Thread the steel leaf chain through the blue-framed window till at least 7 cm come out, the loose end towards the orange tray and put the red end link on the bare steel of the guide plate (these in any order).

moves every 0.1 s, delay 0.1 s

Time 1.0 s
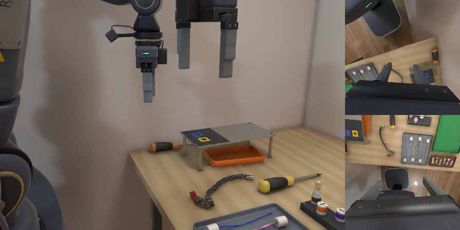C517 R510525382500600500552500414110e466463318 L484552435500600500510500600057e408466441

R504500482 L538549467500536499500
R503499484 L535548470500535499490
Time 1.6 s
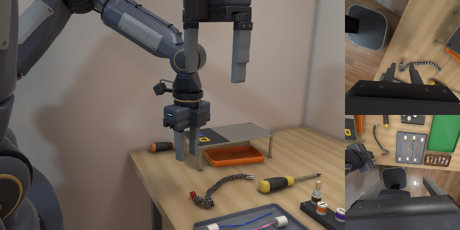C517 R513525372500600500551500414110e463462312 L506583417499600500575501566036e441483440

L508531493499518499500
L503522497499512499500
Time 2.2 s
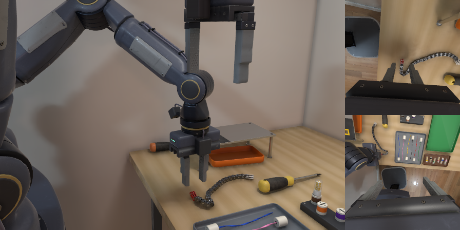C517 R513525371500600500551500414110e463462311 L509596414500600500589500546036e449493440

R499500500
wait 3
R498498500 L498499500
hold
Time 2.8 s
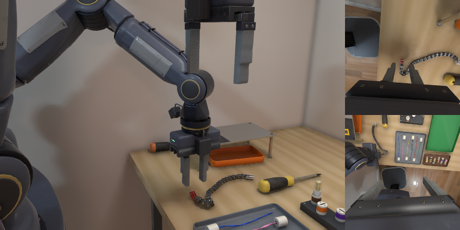C517 R513525371500600500551500414110e463462311 L509596414500600500589500546036e449493440

R498499500
hold
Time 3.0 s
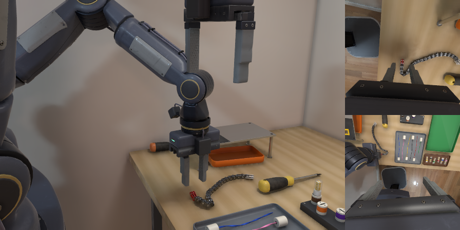C517 R513525371500600500551500414110e463462311 L509596414500600500589500546036e449493440

hold
L498502500500500500491
L498506500
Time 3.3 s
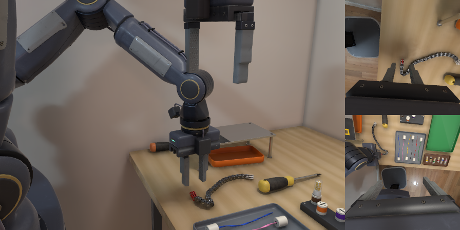C517 R513525371500600500551500414110e463462311 L509596414500600500589500546036e449493440

L498511500
L498514500
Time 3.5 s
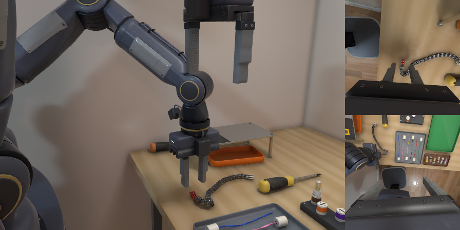C517 R513525371500600500551500414110e463462311 L509597414500600500589500546036e450493440

L498516500
L499515500500500500495
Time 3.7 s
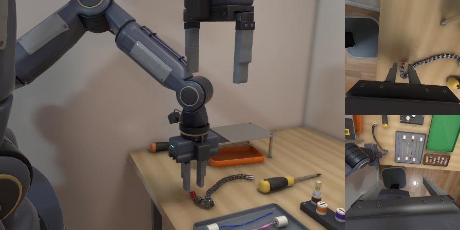C517 R513525371500600500551500414110e463462311 L509600414500600500589500546027e451495440

R498499500 L499511500
L499507500
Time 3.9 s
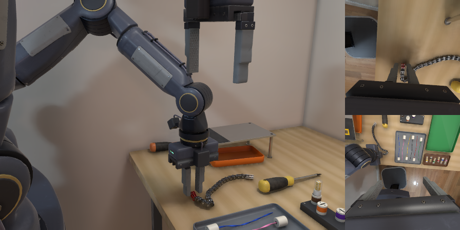C517 R513525371500600500551500414110e463462311 L508604414499600500589501546022e452497440

L499504500
hold
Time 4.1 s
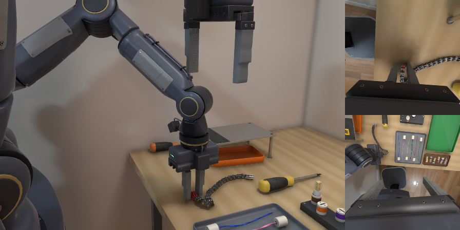C517 R513525371500600500551500414110e463462311 L509605414499600500589501546022e453497439

hold
L499499500500500499478
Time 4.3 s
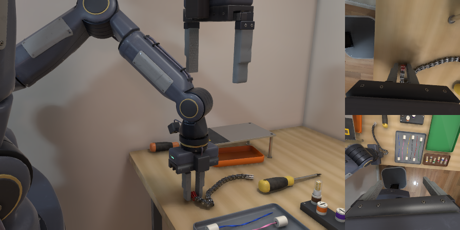C517 R513525371500600500551500414110e463462311 L509606414499600500589501546022e453498439

hold
hold
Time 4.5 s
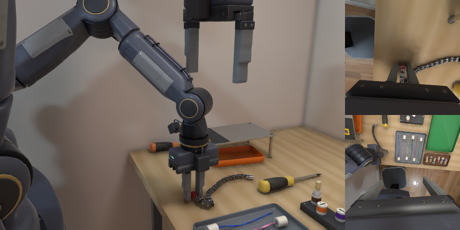C517 R513525371500600500551500414110e463462311 L509606414500600500589500546022e453498439

hold
hold
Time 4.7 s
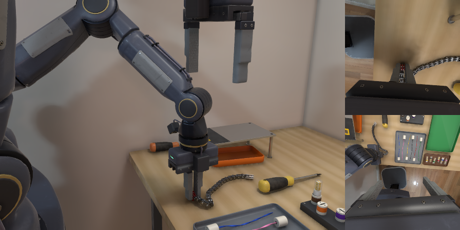C517 R513525371500600500551500414110e463462311 L509606414500600500589500546012e453497439

hold
hold
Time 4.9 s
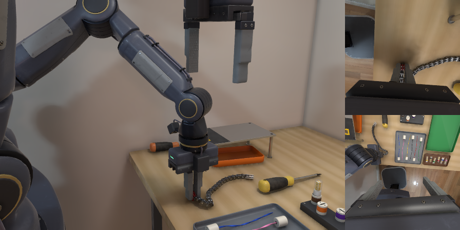C517 R513525371500600500551500414110e463462311 L509606414500600500589500546011e453497439

hold
hold
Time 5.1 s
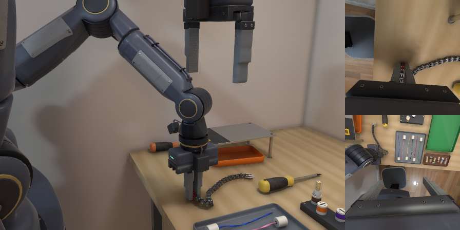C517 R513525371500600500551500414110e463462311 L509606414500600500589500546011e453497439

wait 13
L500494500
L502488501
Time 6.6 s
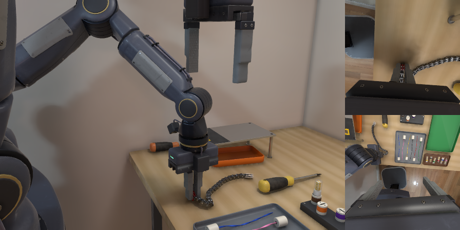C517 R513525371500600500551500414110e463462311 L509606414500600500589500546011e453497439

L504480503
L506473504
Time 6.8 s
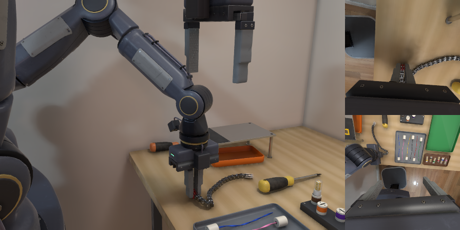C517 R513525371500600500551500414110e463462311 L509604415500600500589500546011e452497440

L509463505
L511455506
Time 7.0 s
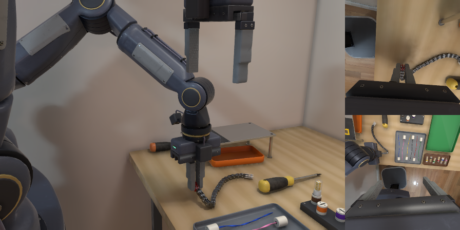C517 R513525371500600500551500414110e463462311 L510598416500600500589500546011e451495440

L512450507501500499500
L512447508
